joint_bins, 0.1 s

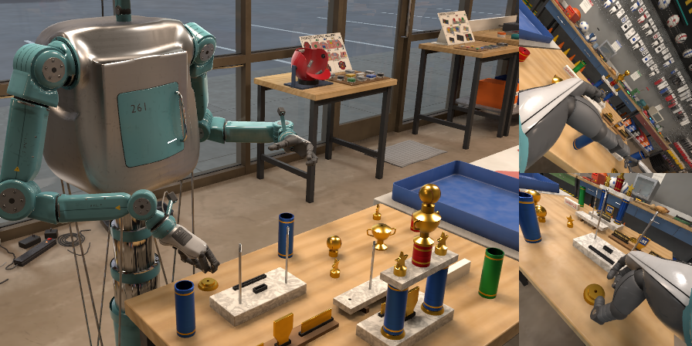R joints 2 25 -46 109 1 -51 59, 343 -56 51, -3 37 -93, 100 5 -1, 25, tips 16 19 109, 17 74 107, 6 43 73. L joints -20 13 39 102 110 -73 10, 322 328 247, 25 -97 3, -96 -24 14, 96, tips 15 12 123, 21 -106 124, 4 -106 125. Torso joints 437. Base. Camera 1222 -909 781, -59 72 -36, 77 64 1

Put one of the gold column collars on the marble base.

129 127 126 121 126 134 130 79 128 128 128 128 128 128 128 128 128 128 128 128 128 128 128 128 255 128 128 128 128 128 128 128 128 128 128 128 128 128
